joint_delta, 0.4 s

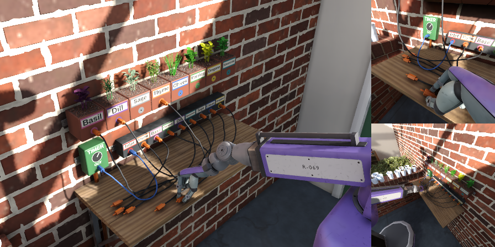R joints -4 68 15 41 -37 -17, 605 152 15, -7 49 -87, 100 8 -4, 0, tips 15 36 122, 16 60 122, 7 33 71, -8 29 64, -17 31 57. Torso joints 709. Base. Camera -27 817 878, 58 -62 -53, -73 -68 0

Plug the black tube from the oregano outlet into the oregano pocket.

R548469513703440382500t502513495i502489497m501500501r500500499l501500501 B500500500
